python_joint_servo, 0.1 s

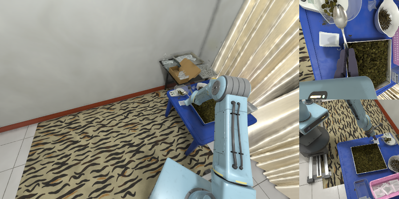R joints -18 60 3 92 26 -14 117, 706 221 102, 62 17 -77, 72 -53 45, 6. Torso joints 269. Base. Camera 7 223 813, 56 32 -77, 50 -87 0
arm.servo_j([-0.306, 1.039, 0.058, 1.598, 0.460, -0.236, 2.034])
arm.gripper.move(0.006)
torso.move(0.269)
base.move(0.000, 0.000, 0.000)

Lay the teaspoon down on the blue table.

arm.servo_j([-0.126, 1.006, 0.255, 1.734, 0.449, -0.235, 2.104])
arm.gripper.move(0.000)
